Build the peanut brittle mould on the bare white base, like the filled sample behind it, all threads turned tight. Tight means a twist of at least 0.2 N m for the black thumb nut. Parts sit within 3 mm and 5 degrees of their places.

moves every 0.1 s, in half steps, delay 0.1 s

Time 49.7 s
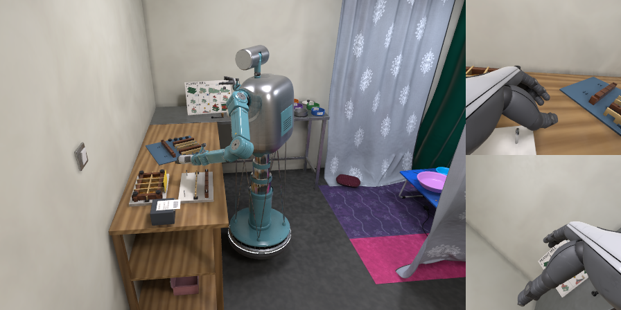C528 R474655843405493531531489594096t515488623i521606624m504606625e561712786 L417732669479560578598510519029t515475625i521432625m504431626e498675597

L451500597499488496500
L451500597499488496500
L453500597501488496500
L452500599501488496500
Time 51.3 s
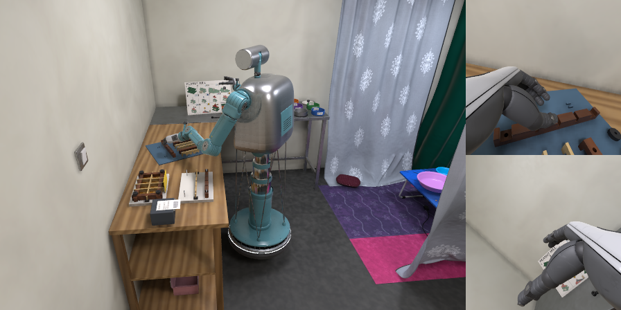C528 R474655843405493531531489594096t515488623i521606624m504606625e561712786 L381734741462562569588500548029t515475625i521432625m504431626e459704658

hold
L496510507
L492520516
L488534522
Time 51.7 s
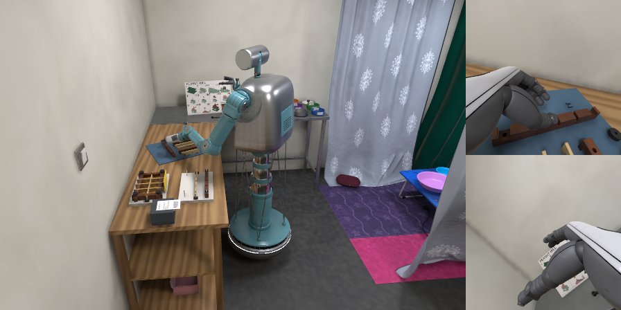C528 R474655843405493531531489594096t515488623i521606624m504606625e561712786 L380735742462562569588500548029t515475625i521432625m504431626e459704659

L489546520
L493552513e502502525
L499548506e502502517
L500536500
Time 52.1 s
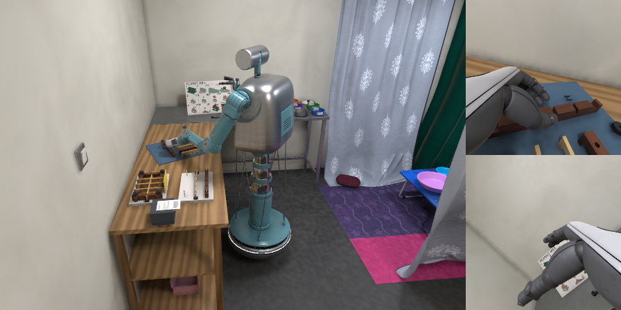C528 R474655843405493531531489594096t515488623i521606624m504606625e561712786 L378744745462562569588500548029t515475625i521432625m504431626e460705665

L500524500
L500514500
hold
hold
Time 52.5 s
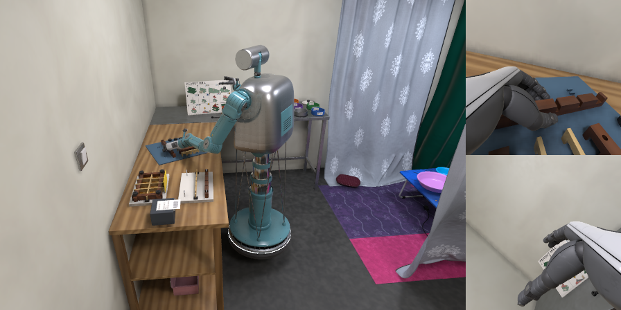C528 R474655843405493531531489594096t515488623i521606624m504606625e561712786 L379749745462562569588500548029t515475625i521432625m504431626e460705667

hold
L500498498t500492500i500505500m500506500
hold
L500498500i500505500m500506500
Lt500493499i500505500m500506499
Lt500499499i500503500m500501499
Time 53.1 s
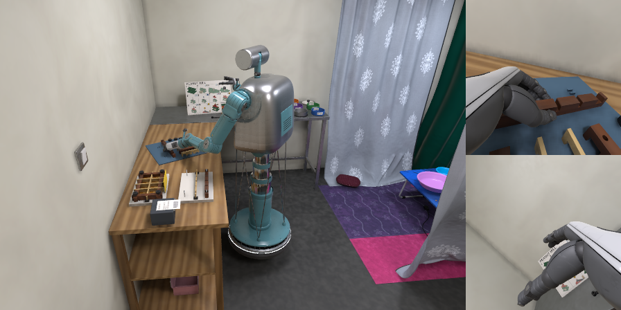C528 R474655843405493531531489594096t515488623i521606624m504606625e561712786 L379748745462562569588500548018t515469625i521436626m504436626e460705667

Lt500490497i499505498m500503498
Lt501482494i499509497m500505498
L500496500t502475491i499513495m500508497
L500484498
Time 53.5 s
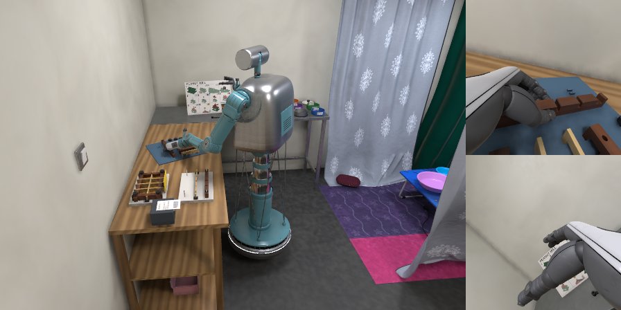C528 R474655843405493531531489594096t515488623i521606624m504606625e561712786 L379748745462562569588500548016t515468625i521438625m504437625e460705667

L501466494t503478492i500514495
L505446481500502502500
L513432466500504502500e492492440
L521432439500506500500e493488412
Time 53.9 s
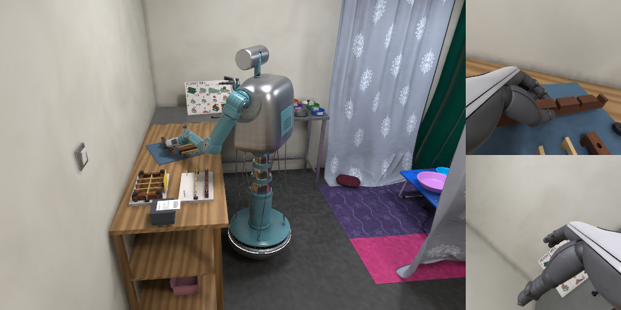C528 R474655843405493531531489594096t515488623i521606624m504606625e561712786 L379740743462562569588501547015t515467624i522438625m504437625e460705663

L528440420500508500500e500482395
L534458405500510500500e509476383
L535470402500510500500e516466380
L538484398500512500500e522456380
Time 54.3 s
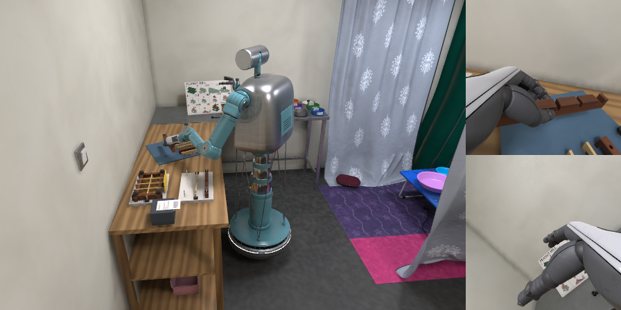C528 R474655843405493531531489594096t515488623i521606624m504606625e561712786 L385729726466562571591501542015t515467624i522438625m504437625e460702643

L536490396500512500500e525444383
L537496394500510500500e530434388
L536498396500510500500
L538500396500510500500
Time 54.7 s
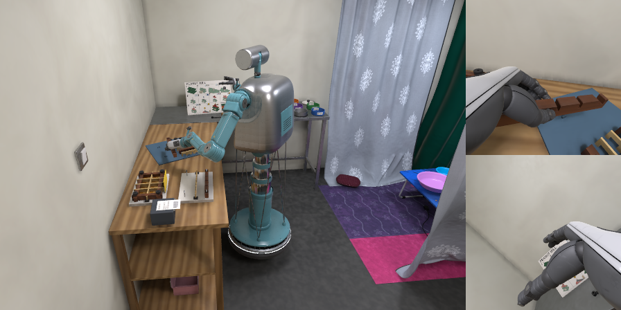C528 R474655843405493531531489594096t515488623i521606624m504606625e561712786 L393727705472562573594501535015t515467624i522438625m504437625e465691618

L538500396500512500500
L538500398500512498500
L538502398500512498500
L538502396500510500500
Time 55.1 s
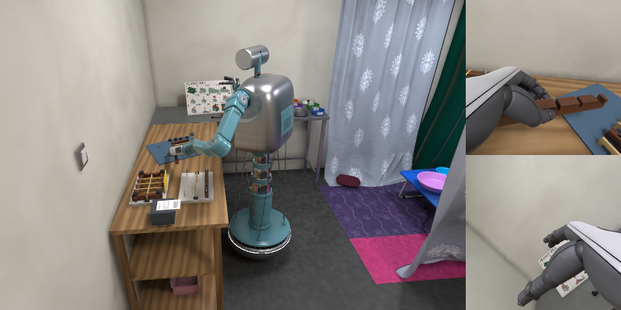C528 R474655843405493531531489594096t515488623i521606624m504606625e561712786 L401727684479562576596500527015t515467624i522438625m504437625e474674601

L537502394500510500500
L537502394500510500500
L537502394500510500500
L537500394500510500500
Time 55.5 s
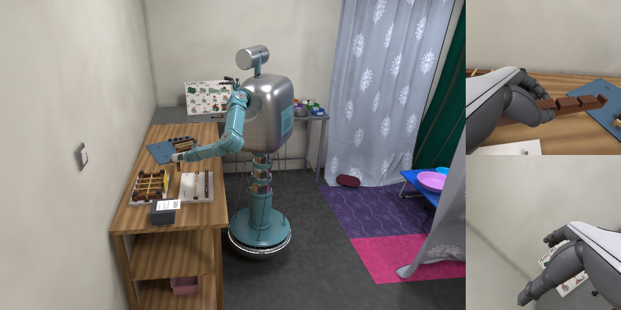C528 R474655843405493531531489594096t515488623i521606624m504606625e561712786 L410727662485562577598500519015t515467624i522438625m504437625e489665593

L536500396500510500500
L538502398500510500500e560492501
L537504400500510500500
L533506409500510500500
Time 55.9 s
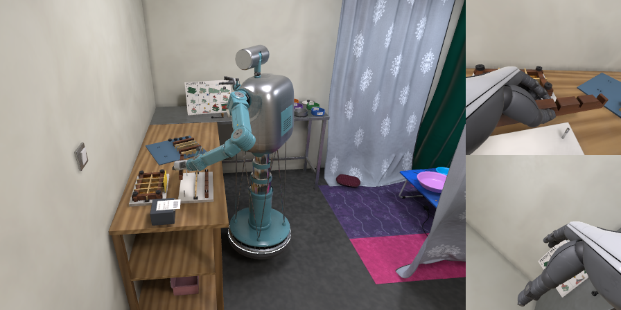C528 R474655843405493531531489594096t515488623i521606624m504606625e561712786 L417727640490562578599500512015t515467624i522438625m504437625e503660591

L527506424500508500500e525510506
L519510447500506500500e518518509
L513512466e510522509
L504508484e503512505
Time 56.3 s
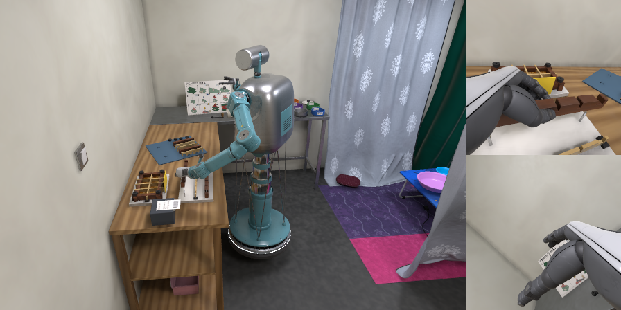C528 R474655843405493531531489594096t515488623i521606624m504606625e561712786 L423729626494562578600500507014t515467624i522438625m504437625e509662593

Le498500500
hold
hold
Lt504478492
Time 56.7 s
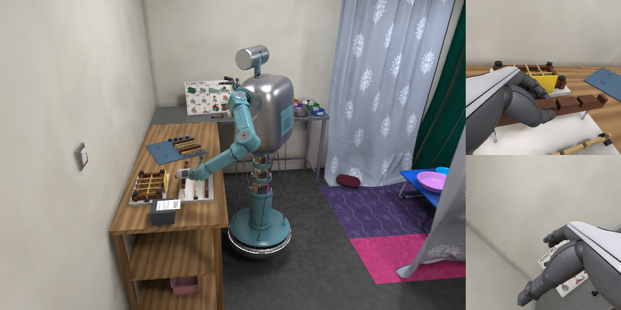C528 R474655843405493531531489594096t515488623i521606624m504606625e561712786 L423730625494562578600500507014t515467624i522438625m504437625e510663593

hold
hold
Li499512496
hold
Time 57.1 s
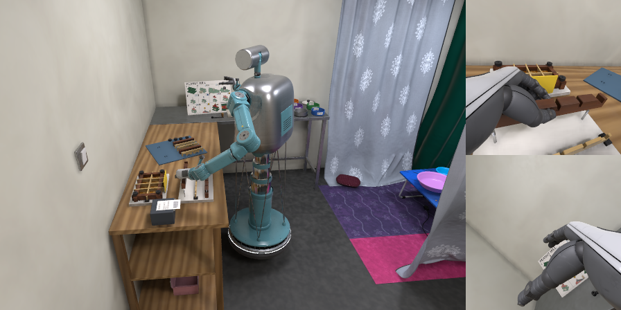C528 R474655843405493531531489594096t515488623i521606624m504606625e561712786 L423730625494562578600500507014t516467624i522438625m504437625e510663593

Lt502478492
hold
hold
hold
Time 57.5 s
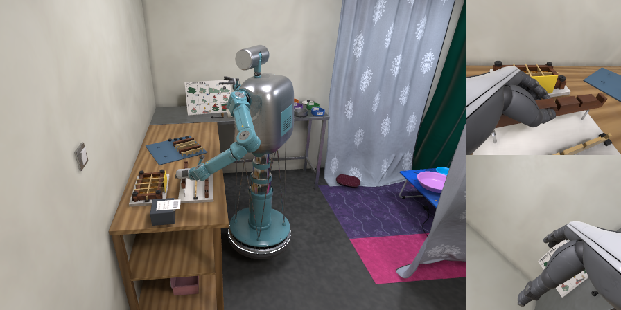C528 R474655843405493531531489594096t515488623i521606624m504606625e561712786 L423730625494562578600500507014t516467624i522438625m504437625e510663593

L502510499501500502500
L502518499503500505500
L500522498505500505500
L500518500
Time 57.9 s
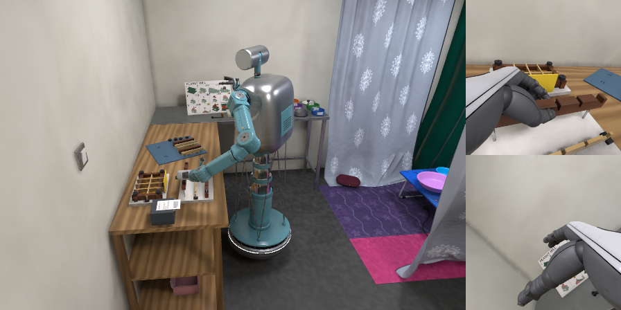C528 R474655843405493531531489594096t515488623i521606624m504606625e561712786 L423732625493561579600502507014t516467624i522438625m504437625e510666594

L500510500501500502500
hold
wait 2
L500500500
L500502500500498498500
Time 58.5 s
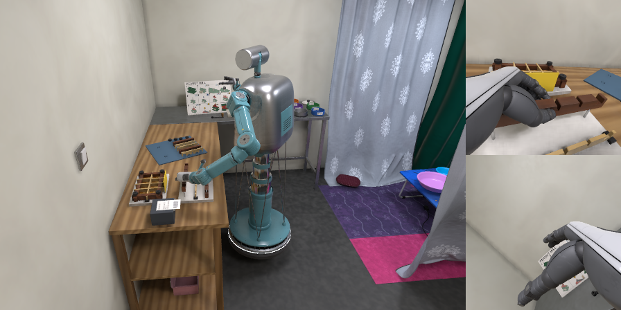C528 R474655843405493531531489594096t515488623i521606624m504606625e561712786 L423734625492560580600504507014t516467624i522438625m504437625e510669595

L500504500
L498506500
L498508500
L500508500
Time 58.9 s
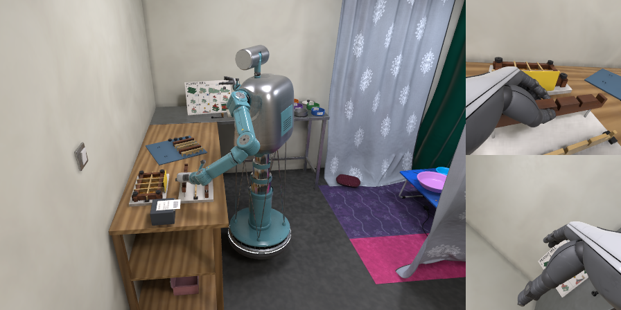C528 R474655843405493531531489594096t515488623i521606624m504606625e561712786 L423735625492560580600503508014t516467624i522438625m504437625e510669595

L502508500
L500508500
L500506500
hold
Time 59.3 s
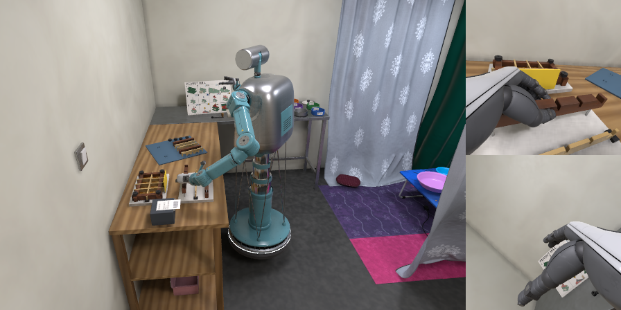C528 R474655843405493531531489594096t515488623i521606624m504606625e561712786 L423737625492560580600503508014t516467624i522438625m504437625e509671596

hold
L500500500
hold
L500502500
L500510500
L500522500
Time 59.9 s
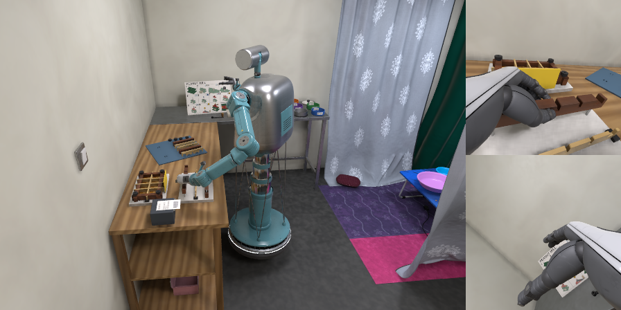C528 R474655843405493531531489594096t515488623i521606624m504606625e561712786 L423738625492560580600503508014t516467624i522438625m504437625e509671596

L500532500
L500536500
L500530500
L500522500
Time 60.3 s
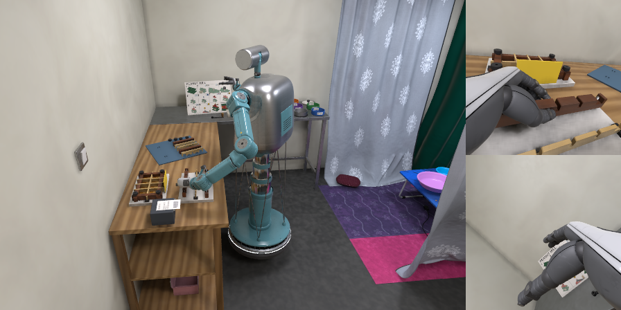C528 R474655843405493531531489594096t515488623i521606624m504606625e561712786 L423744625492560580600503508014t516467624i522438625m504437625e507675598

hold
L500504500
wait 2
Lt502483495i499509497m500506498
Lt501494498i500503499m500502499
Lt500501500i500499500m500499500
Lt500501500i500499500
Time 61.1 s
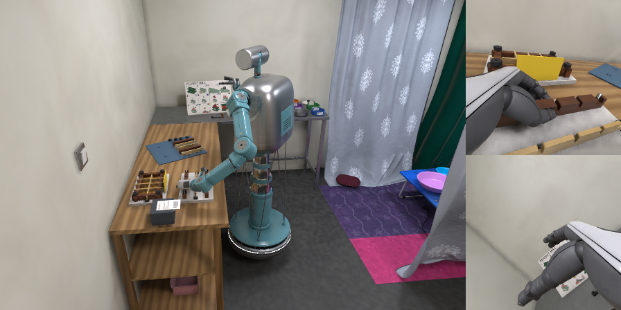C528 R474655843405493531531489594096t515488623i521606624m504606625e561712786 L423746625492560580600503508016t516468625i521437625m504437625e506677599

Lt500502500i500498500m500498500
L500498500t500502500i500498500m500497500
L500488500t500506500i500495500m500494500
L500476500i500496500m500496500
L500466500i500498500m500498500
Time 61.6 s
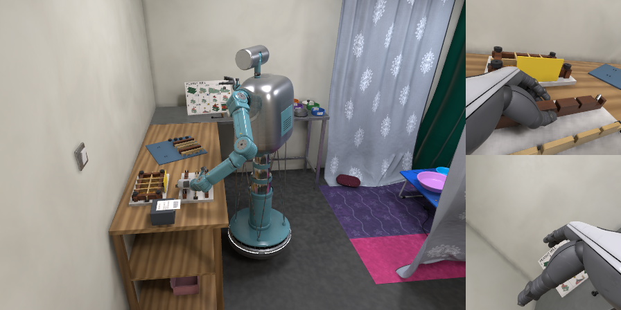C528 R474655843405493531531489594096t515488623i521606624m504606625e561712786 L423744625492560580600503508025t516472625i522433626m504432626e507677599

L502460500
L500464500
L500474500
L500486500
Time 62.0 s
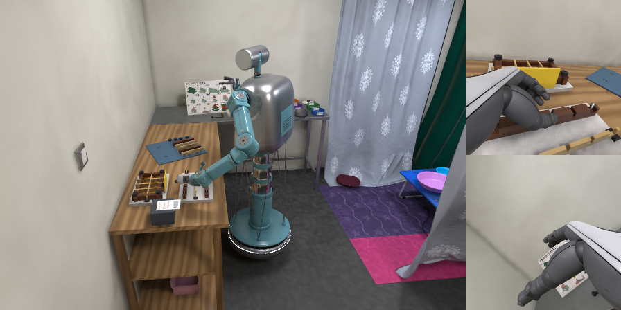C528 R474655843405493531531489594096t515488623i521606624m504606625e561712786 L423737625492560580600503508029t516475625i521432625m504431626e509671596

hold
hold
hold
L496494516498504500500t500493500i500505500m500506500
L493488535496510499500e489494495
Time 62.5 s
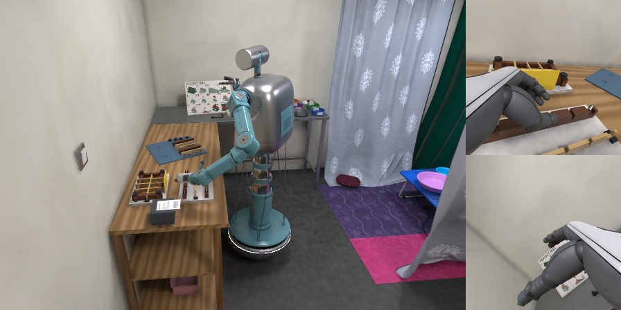C528 R474655843405493531531489594096t515488623i521606624m504606625e561712786 L423736625492560580600503508029t516475625i521432625m504431626e509670595

L486486565496518499500i500506500e475488492
L481488586494524500500t500497499i500502499
L478492604492528500500t500491497i499507498m500503498
L478494614492530500500t500497499i500502499m500501499
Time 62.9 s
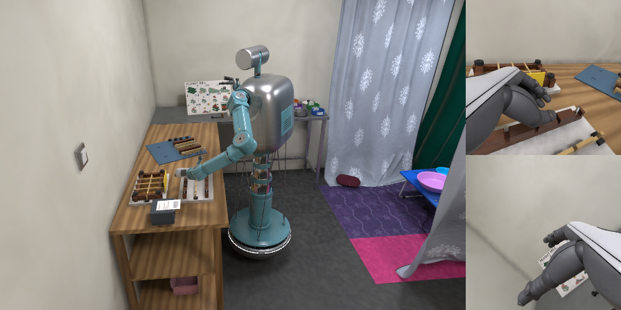C528 R474655843405493531531489594096t515488623i521606624m504606625e561712786 L421734637501562578600503497016t516468625i521438625m504437625e504667594

L477496618492530500500t500491498i499506499m500504499
L477496618492532500500t501487496i500509498m501505499
L477496618491532502500t502483494i499511496m501506498
L475498615491530502500t499508502i500495501m500499501
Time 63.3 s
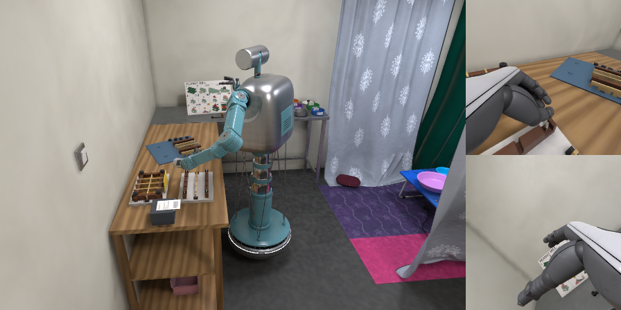C528 R474655843405493531531489594096t515488623i521606624m504606625e561712786 L417733661518567572597502475002t516459622i521444624m504441624e485664593

L479498600493526502500
L482498580495520503500i501494502e428500532
L486498571495518503500m500498501e445510532
L486498571495518503500e448514534
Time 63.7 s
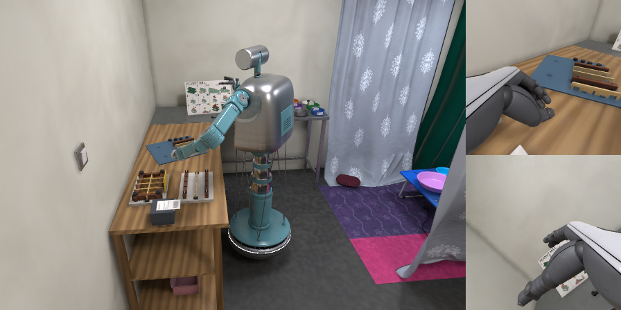C528 R474655843405493531531489594096t515488623i521606624m504606625e561712786 L413733681530571564590501457010t515465624i521440625m504440625e464661599

L484498572495520503500e451520539
L483498574495520503500e456528543
L484498579495520503500
L484498587495522503500e451530558
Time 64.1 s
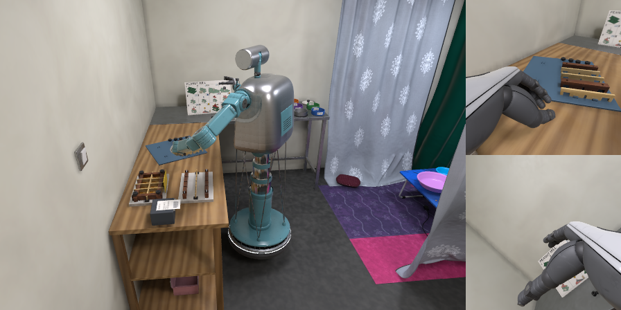C528 R474655843405493531531489594096t515488623i521606624m504606625e561712786 L410733696537574557583501445013t515467624i522439625m504439625e454666607

L483498593495524503500e437514569
L479496602495526505500e432508584
L476496612494528507500e436514599
L478496620494530509500e445524614
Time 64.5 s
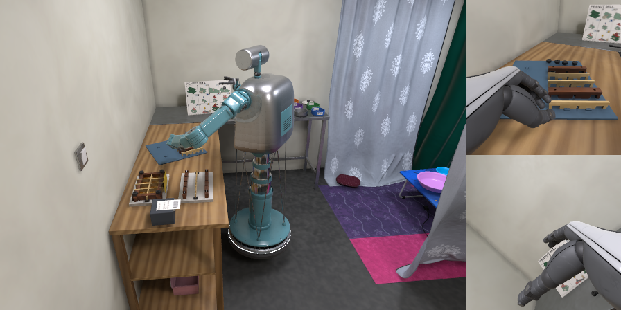C528 R474655843405493531531489594096t515488623i521606624m504606625e561712786 L407733714544576547573500431013t515467624i522439625m504439625e443670621

L478496620492530508500
L479496608494528507500
L483498595497524505500
L488498571497518503500
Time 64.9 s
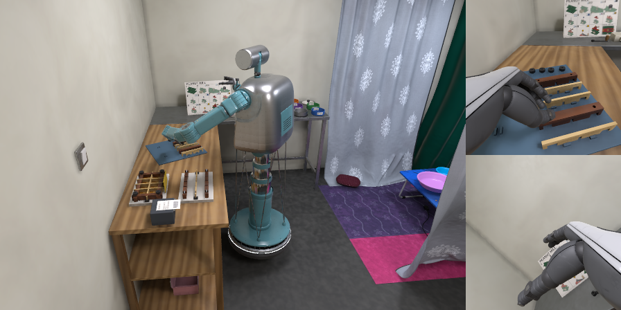C528 R474655843405493531531489594096t515488623i521606624m504606625e561712786 L403732735549580535558500419013t515467624i522439625m504439625e433675646

L492498548497512503500
L494500523499506504500
hold
hold
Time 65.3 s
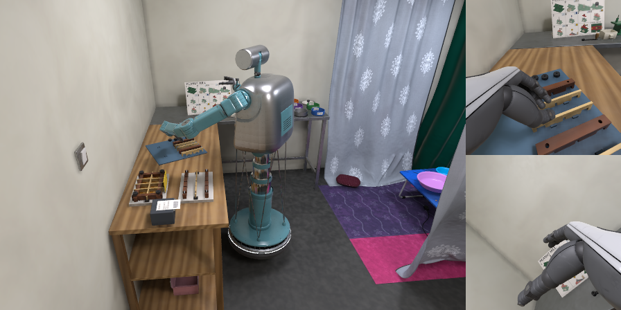C528 R474655843405493531531489594096t515488623i521606624m504606625e561712786 L401732748551582527547500412013t515467624i522439625m504439625e431675660

hold
hold
L509508504
L516518510
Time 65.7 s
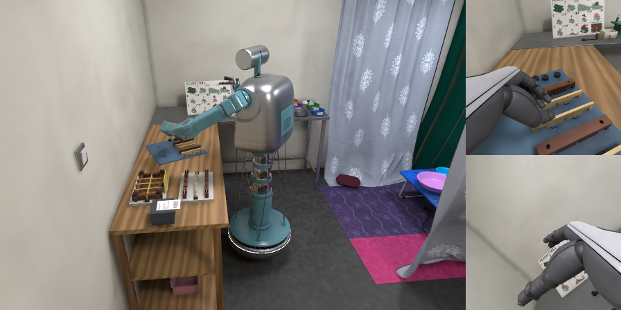C528 R474655843405493531531489594096t515488623i521606624m504606625e561712786 L401732748550582527548500412013t515467624i522439625m504439625e431675660

L522534512
L520546511
L513552507500498500500
L505548503
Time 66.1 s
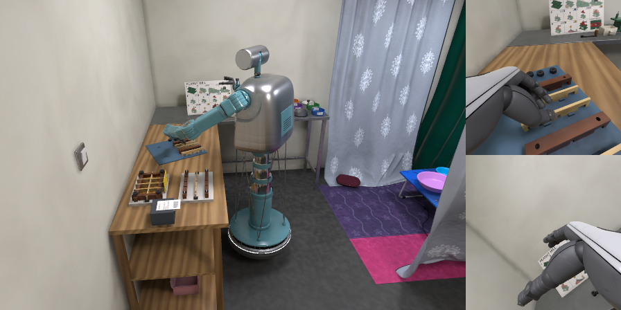C528 R474655843405493531531489594096t515488623i521606624m504606625e561712786 L405740751550582527548500412013t515467624i522439625m504439625e432678662

L500538500
L500524500
L500512500
L500504500
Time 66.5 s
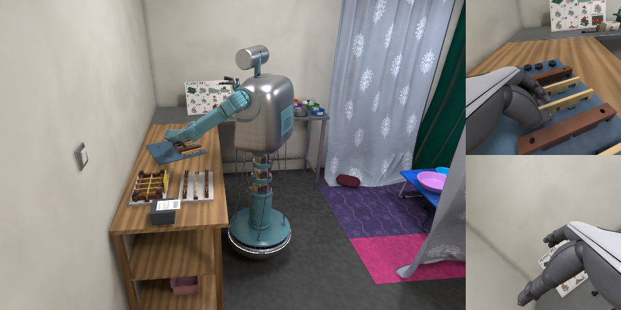C528 R474655843405493531531489594096t515488623i521606624m504606625e561712786 L405747751550582528548500412013t515467624i522439625m504439625e435682666

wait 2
Lt500496500i500505500m500505500
hold
L498500500t500496500m500505500
Lt500496500i499505500m500506500
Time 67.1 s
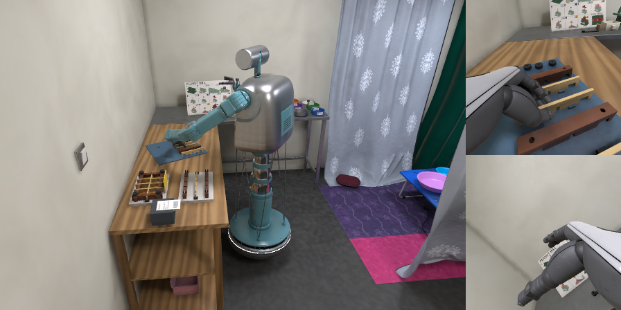C528 R474655843405493531531489594096t515488623i521606624m504606625e561712786 L405747751550582528548500412008t515465624i522442625m504442626e435682666

Lt500496500i500505500m500501499
L500498500t500501500i500505500m500500499
L502484500t500497499i500502499m500503498
L500466498t501491497i499504498m500505499
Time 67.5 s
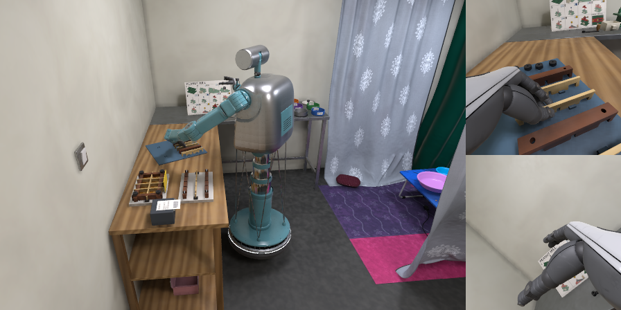C528 R474655843405493531531489594096t515488623i521606624m504606625e561712786 L405747751550582528548500412004t515463625i521445626m504444626e435682666

L502440492500502500500t502484494i499507496m500507498
L503424480i499508496
L509424455500506498500i499509496
L516436428500508498500
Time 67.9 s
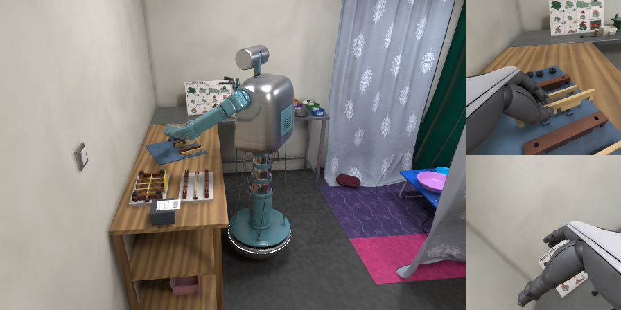C528 R474655843405493531531489594096t515488623i521606624m504606625e561712786 L405738750550582527548500412001t515462624i521446625m504446626e432677659

L519456406500510498500t501487496
L524478397500512500500
L525492393500512500500
L523498392500512498500
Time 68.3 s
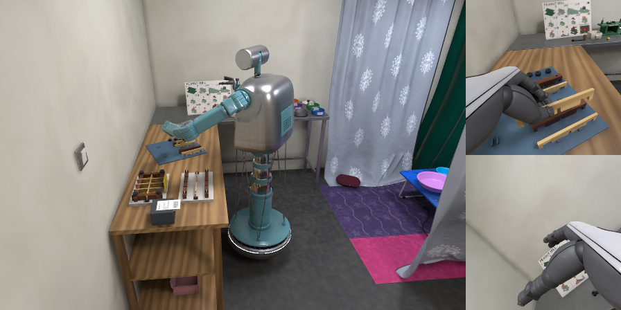C528 R474655843405493531531489594096t515488623i521606624m504606625e561712786 L409726731552582524542500409001t515462624i521446625m504446625e432671640

L523500390500512498500
L523500392500512498500
L523500392500512500500
L523500392500512500500
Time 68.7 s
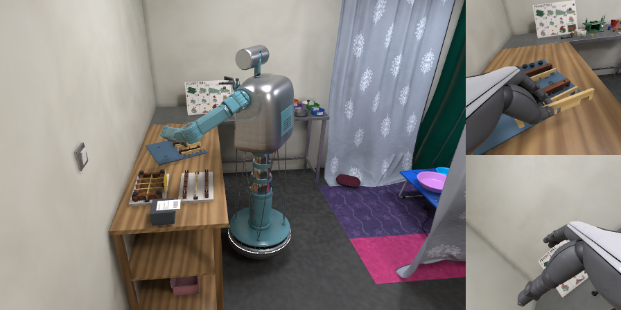C528 R474655843405493531531489594096t515488623i521606624m504606625e561712786 L414726709554582520535500406001t515462624i521446625m504446625e438666624

L525500393499512498500
L523502392499512498500
L523502392500512498500
L523500390500512500500
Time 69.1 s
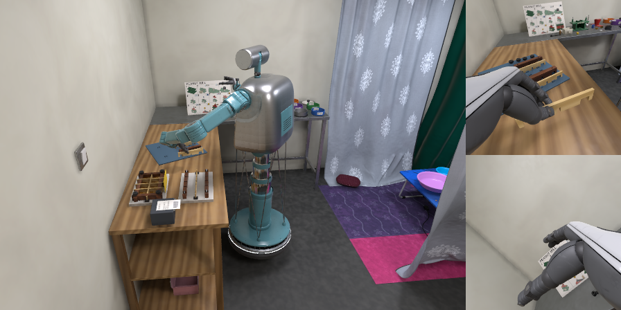C528 R474655843405493531531489594096t515488623i521606624m504606625e561712786 L419726686555582515527500404001t515462624i521446625m504446625e445658612

L523500390500512500500
L523500392498512500500
L523502392499512498500
L525502393500512500500t500487495m501506497
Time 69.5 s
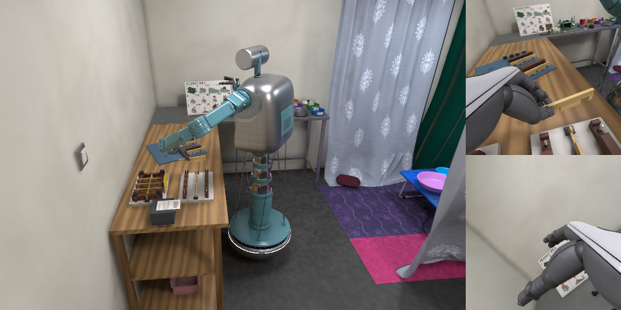C528 R474655843405493531531489594096t515488623i521606624m504606625e561712786 L424726663556582511519500402001t515462624i521446625m504446625e450650605

L525504393500512500500
L524510397500512500500
L518520410499510498500
L517530426498508500500
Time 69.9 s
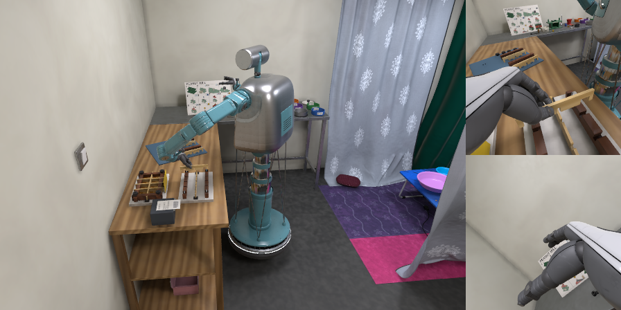C528 R474655843405493531531489594096t515488623i521606624m504606625e561712786 L429727641557582507511501401001t515462624i521446625m504446625e453644602

L512532453500506500500
L506528477
L501518494
hold
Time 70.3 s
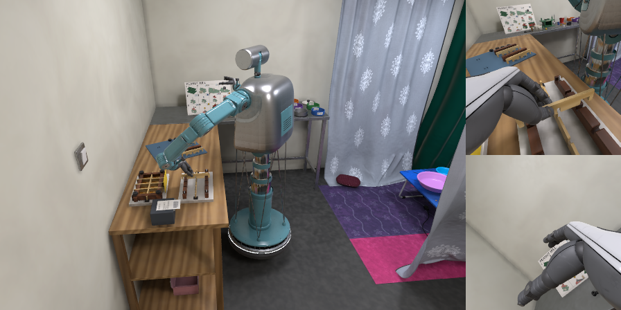C528 R474655843405493531531489594096t515488623i521606624m504606625e561712786 L432732630557582505507501400001t515462624i521446625m505446625e453647602

hold
hold
L500502502
L500506502504502501500
L500510502508502502500
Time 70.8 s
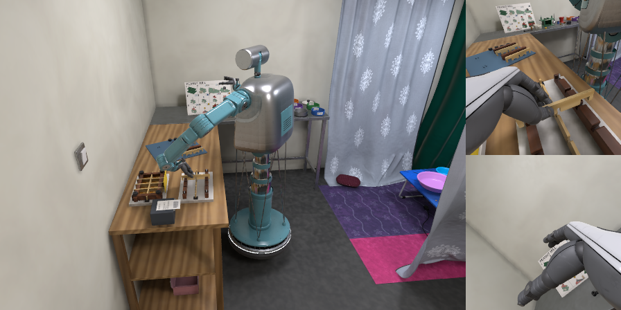C528 R474655843405493531531489594096t515488623i521606624m504606625e561712786 L432734630557582504507500400001t515462624i521446625m505446625e453648602

L500510502510500502500
L500510502
L500510502502500500500
L500512502
